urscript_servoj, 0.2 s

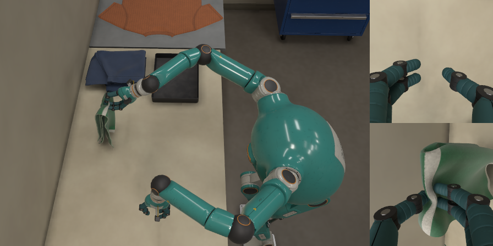R joints 134 58 -87 76 -118 58 59, 794 -160 246, 83 0 -55, -55 -1 -83, 4, tips 0 -10 145, 12 11 145, -12 12 145. L joints 147 82 -107 93 108 -82 -145, 577 310 158, 17 1 -99, 99 -2 17, 31, tips 0 24 145, 12 -23 147, -12 -23 146. Torso joints 339. Base. Camera 457 950 1651, 0 -58 -81, -100 0 0
servoj([2.3323, 1.0079, -1.5228, 1.3300, -2.0575, 1.0137, 1.0378]) # right
rq_move(247) # right
set_thumb([0.000, -0.010, 0.145]) # right
set_index([0.012, 0.011, 0.145]) # right
set_middle([-0.012, 0.012, 0.145]) # right
servoj([2.5724, 1.4354, -1.8758, 1.6156, 1.8895, -1.4240, -2.5227]) # left
rq_move(193) # left
set_thumb([0.000, 0.024, 0.145]) # left
set_index([0.012, -0.023, 0.147]) # left
set_middle([-0.012, -0.023, 0.146]) # left
set_torso([0.339])
set_base([0.000, 0.000, 0.0000])

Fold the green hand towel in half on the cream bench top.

servoj([2.3366, 1.0683, -1.5149, 1.4670, -2.0766, 1.0640, 1.1066]) # right
rq_move(255) # right
set_thumb([0.000, 0.005, 0.137]) # right
set_index([0.012, 0.001, 0.141]) # right
set_middle([-0.012, 0.003, 0.142]) # right
rq_move(194) # left
set_base([0.000, 0.000, -0.0001])
